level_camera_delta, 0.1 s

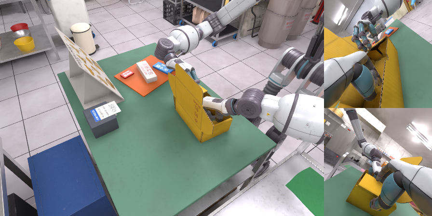R 124 637 711, 28 78 -56, 36 -62 -70, 66, tips 21 9 153, 30 93 154, 6 97 154. L 171 710 600, -27 96 -1, 76 21 -62, 0, tips 30 -54 100, 27 -51 150, 8 -55 93. Base. Camera 731, -1 72 69, 100 1 0

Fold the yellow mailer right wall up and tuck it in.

R500507495514500507482t502529497i500481496m500492498 L504520496499500498500t500500500i501506497m500500500 B500500500
